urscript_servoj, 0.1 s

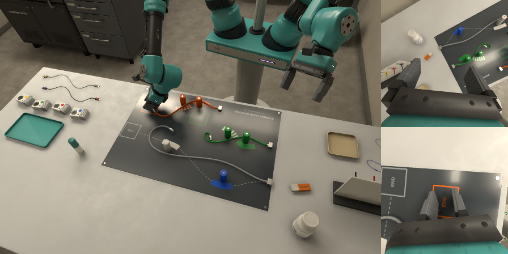R joints -5 53 78 111 -59 112, 724 -226 22, 26 -53 -80, -91 -42 -1, 32. L joints 0 15 114 -56 10 -166, 665 326 274, 70 -10 -71, -39 -88 -26, 94. Camera 1235 320 801, -49 -33 -80, -47 88 -8
servoj([-0.0909, 0.9221, 1.3650, 1.9405, -1.0268, 1.9470]) # right
rq_move(169) # right
servoj([0.0052, 0.2700, 1.9881, -0.9850, 0.1713, -2.8929]) # left
rq_move(0) # left

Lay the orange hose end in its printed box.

servoj([-0.0939, 0.9123, 1.3649, 1.9473, -1.0325, 1.9374]) # right
